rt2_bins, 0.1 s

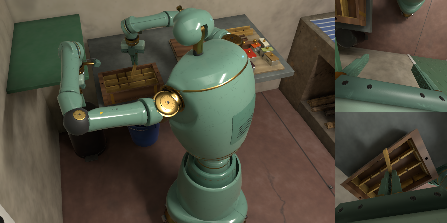R 522 -27 134, -1 0 -100, -84 -55 1, 5. L 455 348 228, 0 0 -100, -76 65 0, 110. Base. Camera -445 867 1124, 45 -53 -72, -77 -63 -2

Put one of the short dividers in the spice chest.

0 134 145 127 128 128 134 255 128 128 128 128 128 128 0 128 128 128
